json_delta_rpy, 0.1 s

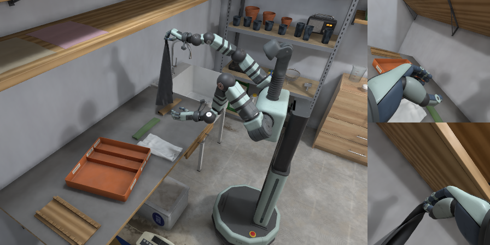R 758 -145 1443, 78 -7 -62, 62 -6 78, 0, tips 15 44 100, 18 49 106, 4 43 104, -10 41 103. L 554 161 1161, 86 -49 -12, -49 -87 1, 44, tips 12 -11 105, 18 -68 105, 4 -68 106, -11 -68 102. Base. Camera 78 1286 2039, 28 -73 -62, -93 -38 3

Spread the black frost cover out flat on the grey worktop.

{}
